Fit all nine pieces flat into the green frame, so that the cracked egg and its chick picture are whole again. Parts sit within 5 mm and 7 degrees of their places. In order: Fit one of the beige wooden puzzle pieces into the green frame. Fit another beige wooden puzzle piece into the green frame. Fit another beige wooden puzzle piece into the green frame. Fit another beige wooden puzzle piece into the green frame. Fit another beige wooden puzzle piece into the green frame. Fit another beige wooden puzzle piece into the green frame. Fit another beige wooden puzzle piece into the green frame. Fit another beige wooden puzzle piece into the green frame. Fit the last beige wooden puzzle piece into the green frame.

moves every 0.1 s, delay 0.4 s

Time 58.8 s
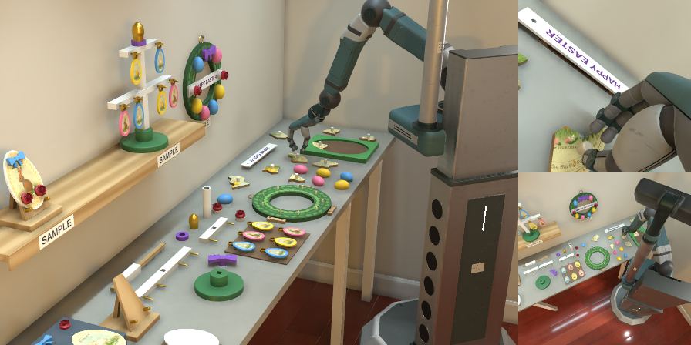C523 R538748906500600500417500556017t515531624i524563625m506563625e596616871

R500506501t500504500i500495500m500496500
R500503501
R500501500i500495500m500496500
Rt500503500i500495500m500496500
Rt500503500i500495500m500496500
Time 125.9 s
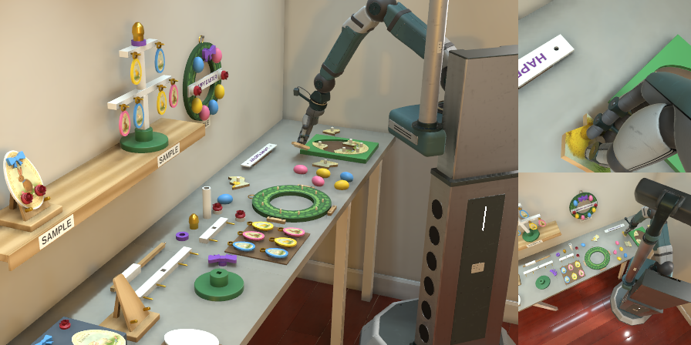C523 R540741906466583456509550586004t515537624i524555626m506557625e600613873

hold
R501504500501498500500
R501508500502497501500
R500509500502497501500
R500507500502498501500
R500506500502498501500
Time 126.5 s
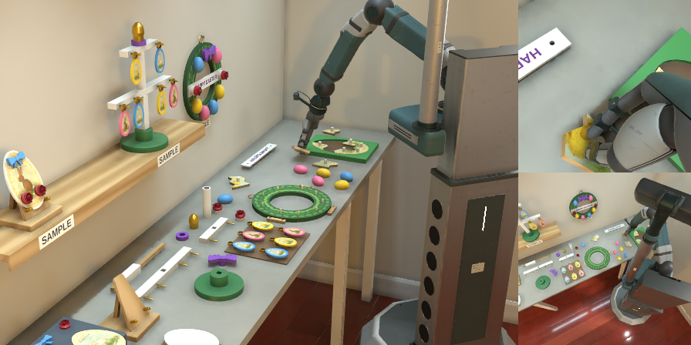C523 R541745907466583456511550586004t515537624i524555626m506557625e599615874

R500505500t499503499i500498499m500498499
Rt500501500i500499500m500499500
Rt500499500i500501500m500501500
Rt500497500i500504500m500503500
Rt500495500i500506500m500505500
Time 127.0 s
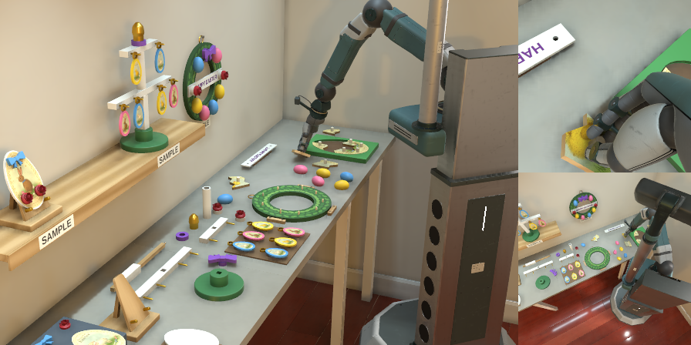C523 R541749907466584457506548588004t515537624i524555626m506557625e598618875

R501500500500499500500t500491500i500511500m500510500
Rt501493500i500508500m500506500
R500500500500500500500t501496500i500504500
hold
hold
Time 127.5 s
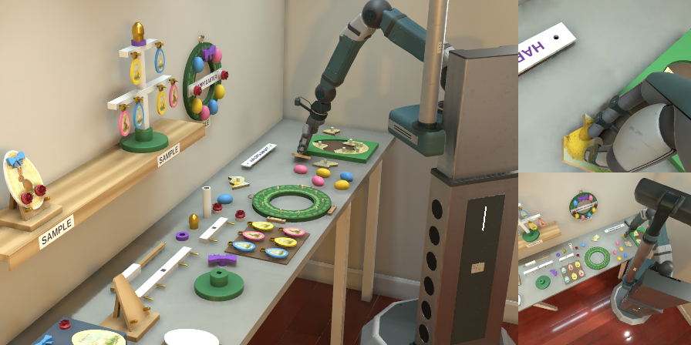C523 R541750907466584457505548588010t514534624i524559626m506560625e597618875

hold
Rm501500500
R500498501t500502500i500499500
R500493500t500506499i500497499m500498499
R501488500501498501500t500502500i500497500m500497500
R501490499504494502500t500504499i500497499m500498499
R499494499507489503500t500499500i500501500m500501500
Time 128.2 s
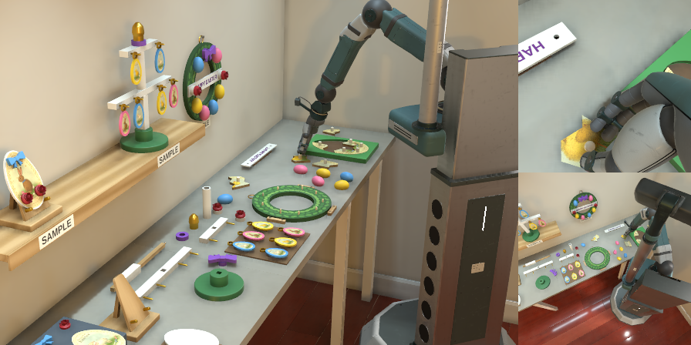C523 R541750907467584457505548588023t515528625i524566626m506566625e597618875

R499498498510484503500i500501500m500499500
R499499498513480504500i500501501m500499501
R499499497517475503500
R498499496519471501500i500499500
R497499495521468499500
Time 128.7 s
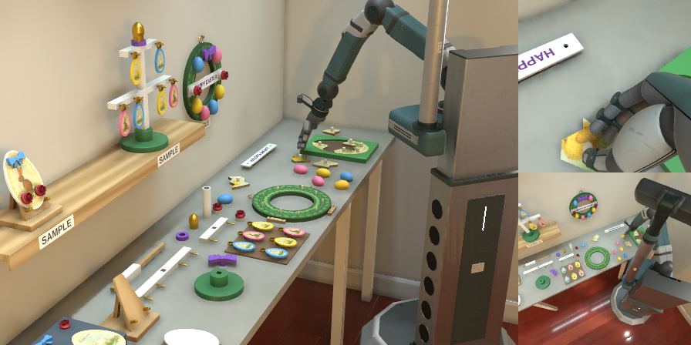C523 R541746907469586459494541591017t515532624i524563625m506564625e599615874

R497500495521468497500
R497500496519471495500
R497500496516475494500
R497500496512480494500
R498500497509484495500
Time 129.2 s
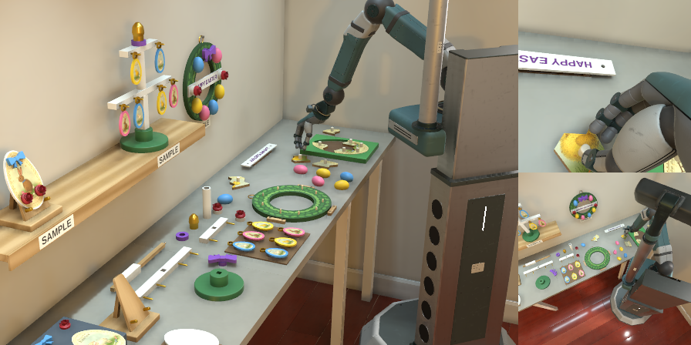C523 R541746906484596477447511584017t515531624i524563626m506563626e599614872

R499503498506490497500
R499505499503494498500
R500504499
R500502500
hold
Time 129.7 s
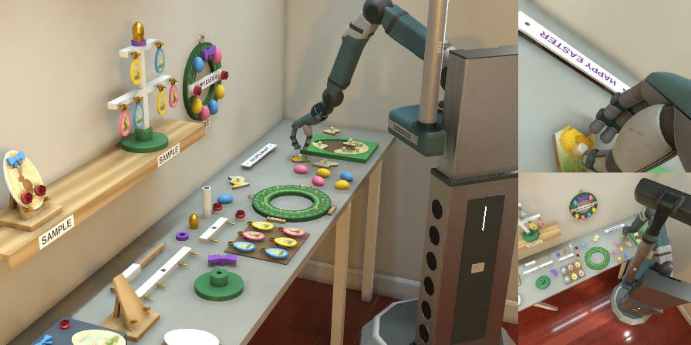C523 R540746905499600498419500559017t515531624i524563625m506563626e597614870

hold
R500505499501499500500
R501509499
R501511499
R500510500
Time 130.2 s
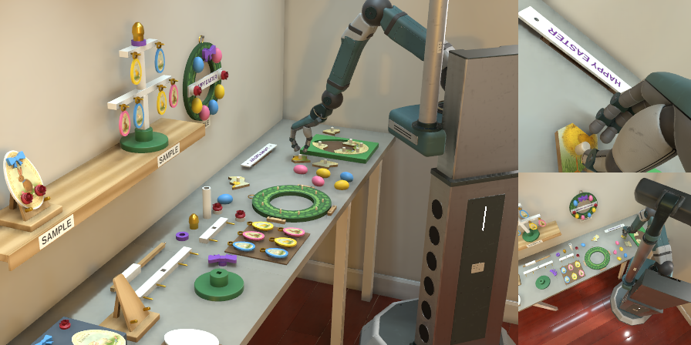C523 R540748905500600500418500557017t515531624i524563625m506563626e596615871

R500509500
R500507500t500504500i500495500m500494500
hold
R500501500t500504500i500494500m500494500
Rt500504501i500494500m500494500
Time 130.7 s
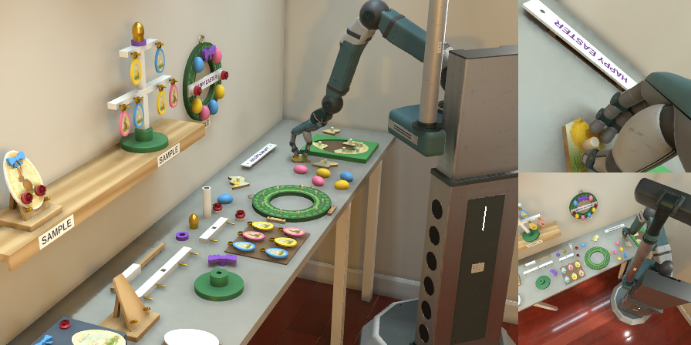C523 R540753904500600501417500556017t515531624i524563625m506563626e595618872

Rt500504501i500494500m500494500
Rt500499500i500494500m500494500
Rt500504498i499498499m500498498
Rt500507497i499498498
R500499500
